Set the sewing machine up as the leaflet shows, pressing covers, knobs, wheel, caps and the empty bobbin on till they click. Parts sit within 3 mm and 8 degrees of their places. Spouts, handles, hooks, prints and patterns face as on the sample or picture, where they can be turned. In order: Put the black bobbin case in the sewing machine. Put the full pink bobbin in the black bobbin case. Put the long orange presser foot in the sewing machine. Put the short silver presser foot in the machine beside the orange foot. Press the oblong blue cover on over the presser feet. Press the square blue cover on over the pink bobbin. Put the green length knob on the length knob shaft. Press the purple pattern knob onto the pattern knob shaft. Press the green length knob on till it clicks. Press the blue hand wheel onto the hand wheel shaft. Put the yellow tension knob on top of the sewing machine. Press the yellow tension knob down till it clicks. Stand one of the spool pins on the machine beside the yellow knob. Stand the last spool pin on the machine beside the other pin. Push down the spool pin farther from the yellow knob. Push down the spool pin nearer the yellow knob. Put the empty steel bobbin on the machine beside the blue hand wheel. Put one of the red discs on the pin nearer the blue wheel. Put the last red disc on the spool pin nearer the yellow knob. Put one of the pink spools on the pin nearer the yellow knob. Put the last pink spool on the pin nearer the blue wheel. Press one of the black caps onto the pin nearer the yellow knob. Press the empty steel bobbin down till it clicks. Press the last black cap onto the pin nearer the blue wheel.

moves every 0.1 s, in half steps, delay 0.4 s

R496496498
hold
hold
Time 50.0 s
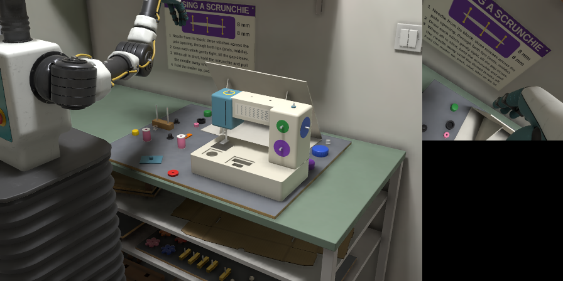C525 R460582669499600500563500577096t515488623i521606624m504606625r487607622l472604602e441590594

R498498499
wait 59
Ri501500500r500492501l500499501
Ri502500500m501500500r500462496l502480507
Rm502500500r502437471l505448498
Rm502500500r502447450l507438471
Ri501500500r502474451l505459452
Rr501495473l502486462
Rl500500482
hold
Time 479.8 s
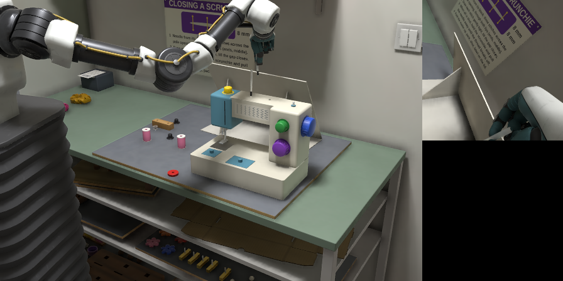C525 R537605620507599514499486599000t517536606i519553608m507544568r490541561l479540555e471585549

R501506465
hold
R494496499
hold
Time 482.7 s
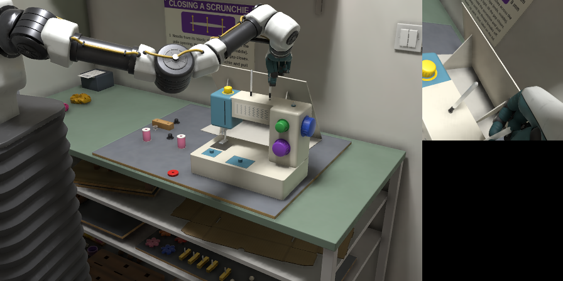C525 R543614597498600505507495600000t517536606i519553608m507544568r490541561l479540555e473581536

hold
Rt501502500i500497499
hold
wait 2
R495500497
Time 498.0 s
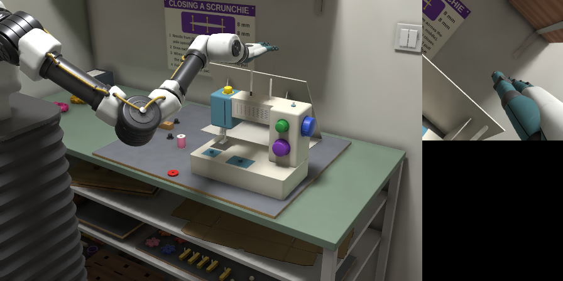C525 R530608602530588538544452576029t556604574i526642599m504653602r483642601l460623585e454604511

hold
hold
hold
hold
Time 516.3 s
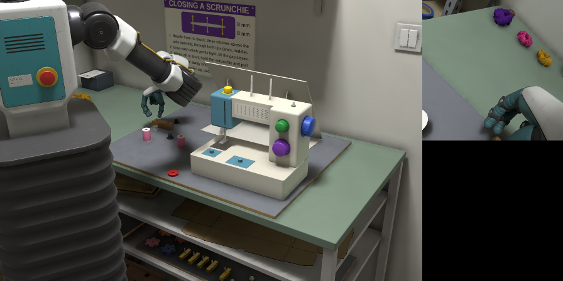C525 R442669683500600500410500543030t515524624i523569625m506570625r490540566l479539559e474613596

R497524501
R497522496
R499512497
hold
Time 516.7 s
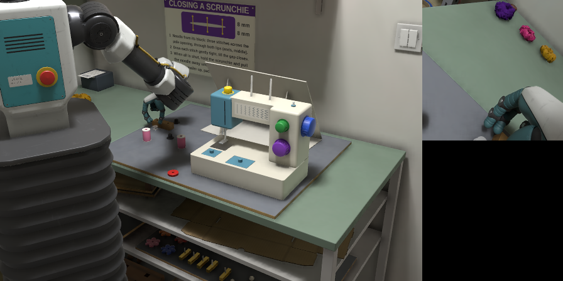C525 R442678686499600500410500543030t515524624i523569625m506570625r490540566l479539559e467617599

hold
Rt500504500i500496500m500495500
hold
Ri500496500m500495500
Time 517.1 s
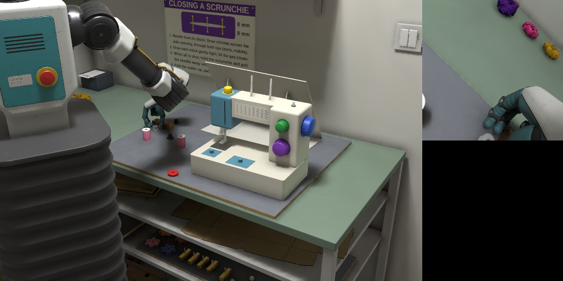C525 R441682686500600500410499543030t515524624i523569625m506570625r490540566l479539559e464618600

Rt500503500i500496500m500495500
Rt500503500i500496500m500495500
Ri500496500m500495500
Rt500503500i500496500m500495500
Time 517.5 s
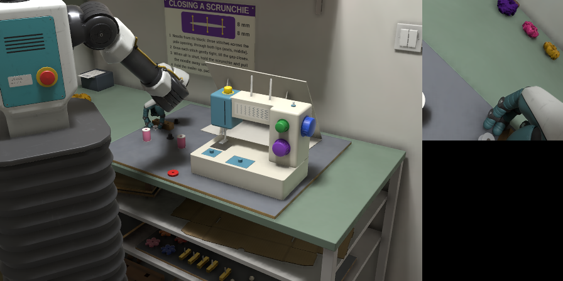C525 R442682686500600500410500543023t515527624i523566625m506566625r490540566l479539559e464618600

Rt500503500i500496500m500495500
Rt499499500i500495500m500500499
Rt500502500i500499500m500498499
Rt500507498i500499499m500497498r500500498l500500498
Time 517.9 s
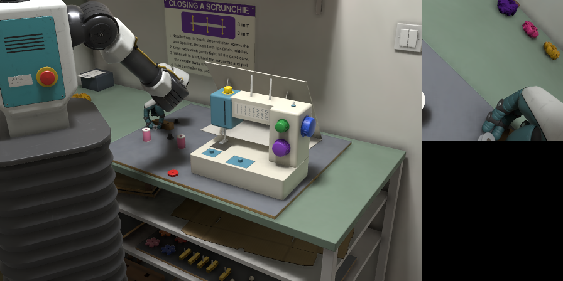C525 R442682686500600500410500543016t515530624i523562625m506561626r490540566l479539559e464618600

Rt501507498i500500499m500497499r500500497
Rt500506499i500499499m500497499l501500497
Ri499498499r500500497
Rt500504499m500496499r500501498l500501498
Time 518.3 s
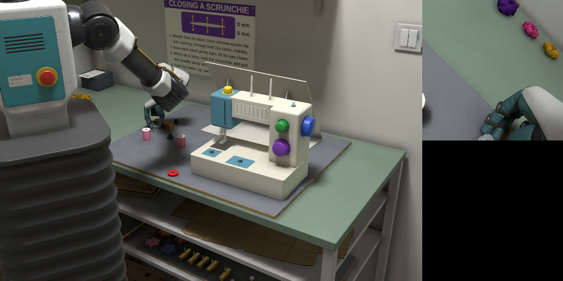C525 R442682686500600500410500543015t515529625i524559626m506559625r490540566l479539559e464618600

R496486498
R497474496
R500466496
R501462494
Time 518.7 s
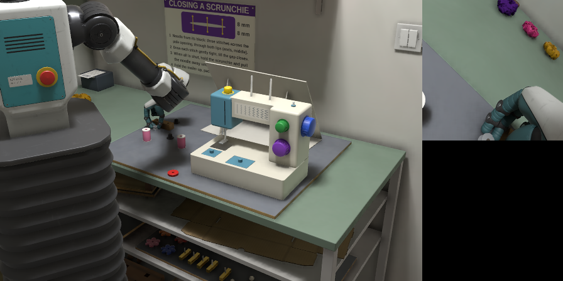C525 R442682686500600500410500543014t515530624i524560625m506559625r490540563l479539557e464618600

R501458487t500506499i500498500r500501499l501500499
R500452482
R501454478
R499462479
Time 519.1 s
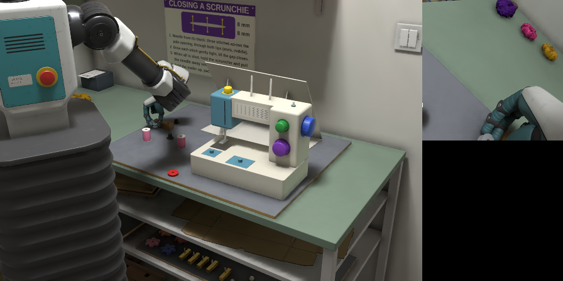C525 R442679686500600500410500543014t515530624i523560625m506558626r490541561l478540555e466617599

R500476487
Rr499500499
R498494499m500496498
Rl500500499
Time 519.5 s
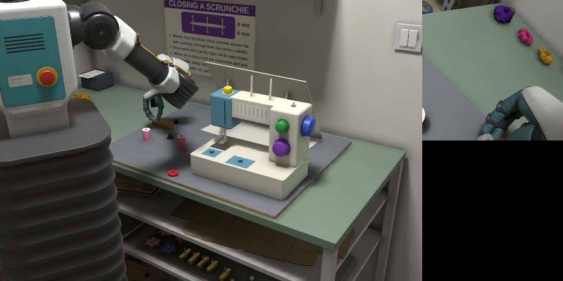C525 R442671683500600501410500543014t516530624i524560625m506558626r490542561l479540555e473614596

Rt500506498r500500499
hold
hold
R498498499
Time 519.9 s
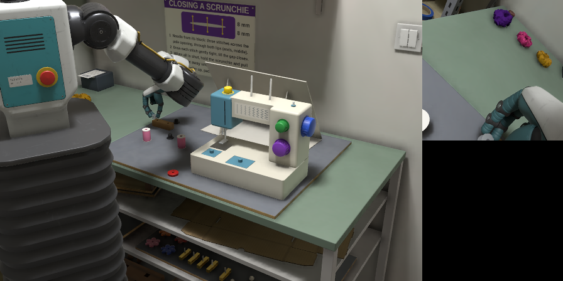C525 R442669682500600500410500543014t516530624i524560625m506558626r490542560l479540554e476612595

hold
hold
hold
hold
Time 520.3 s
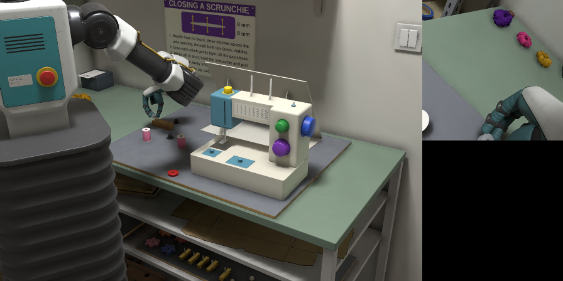C525 R442669682500600500410500543013t516530624i524559625m506558626r490541559l479540554e476612595

hold
hold
hold
hold
hold
